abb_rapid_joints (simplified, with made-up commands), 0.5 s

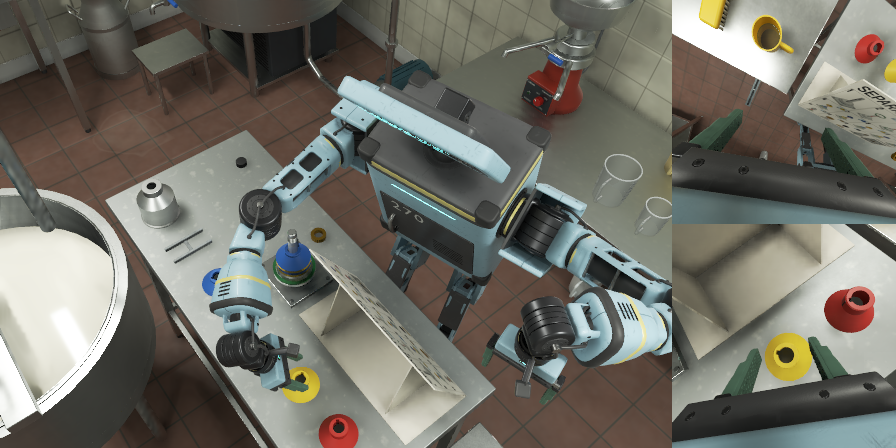R joints 104 11 -101 48 -51 86 -107, 537 -45 79, -44 38 -82, 65 76 0, 66. L joints 151 68 -105 113 114 -107 46, 380 360 333, 0 0 -100, 0 -100 0, 110. Torso joints 467. Base. Camera 959 370 1411, -49 -36 -79, -61 79 1
T_ROB_R: MoveAbsJ [103.8,10.6,-101.5,48.5,-50.7,86.4,-106.9], v10, fine, tool0;
T_ROB_R: g_MoveTo 66.3;
T_ROB_L: MoveAbsJ [151.4,68.1,-105.3,112.6,114.1,-106.5,46.0], v10, fine, tool0;
T_ROB_L: g_MoveTo 110.0;
Set_torso [466.7];
Set_base [0.0,0.0,0.0];

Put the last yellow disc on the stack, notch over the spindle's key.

T_ROB_R: MoveAbsJ [101.1,10.2,-101.9,47.3,-51.9,84.6,-108.5], v60, fine, tool0;
T_ROB_L: MoveAbsJ [151.4,68.2,-105.3,112.6,114.1,-106.5,45.9], v10, fine, tool0;
